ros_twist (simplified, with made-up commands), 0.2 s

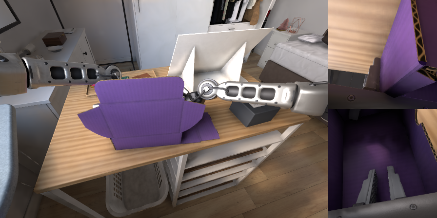R 450 -55 838, 3 69 -72, 100 -2 2, 20. L 413 110 842, -55 2 -83, -3 -100 0, 9. Base. Head -8 44. Camera 116 -11 1241, 72 -10 -69, -14 -99 0

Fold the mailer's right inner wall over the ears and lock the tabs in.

right_twist: {linear: {x: 0.000, y: 0.000, z: 0.000}, angular: {x: 0.00, y: 0.00, z: 0.00}}
right_gripper: {position: 0.020}
left_twist: {linear: {x: 0.000, y: 0.000, z: 0.000}, angular: {x: 0.00, y: 0.00, z: 0.00}}
left_gripper: {position: 0.008}
cmd_vel: {linear: {x: 0.000, y: 0.000}, angular: {z: 0.00}}
head: {pan: 0.00, tilt: 0.00}
